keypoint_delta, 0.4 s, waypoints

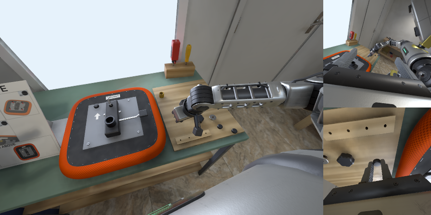R 87 455 318, -13 94 31, -92 0 -38, 22. L -346 102 43, 83 7 55, 55 -17 -82, 110. Base. Head -21 50. Camera 518, 0 77 64, 100 0 0

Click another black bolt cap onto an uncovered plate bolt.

R395437558457502482504502487 L500500500 B500500500
